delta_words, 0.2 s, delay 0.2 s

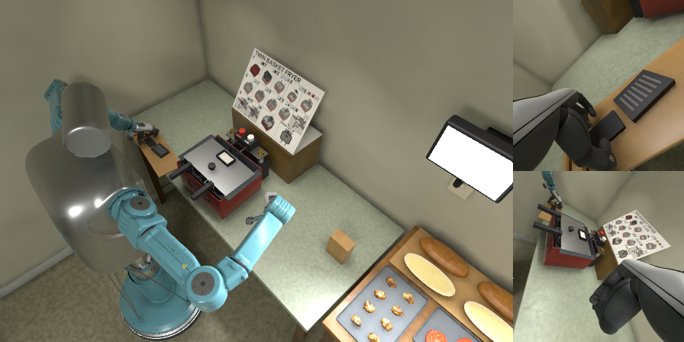R 40 1007 607, 0 100 0, -2 0 100, 0, tips 21 44 81, 17 48 124, 6 44 75. L -575 1319 1254, 0 100 0, -75 0 -66, 30, tips 16 -16 107, 16 -78 108, 6 -43 74. Base. Camera 2139, -1 78 62, 100 1 0

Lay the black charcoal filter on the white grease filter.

R right 0t500500500i500501500m500500500 L down 14 tipaway 0 close 1t500499500i500501500m500500500
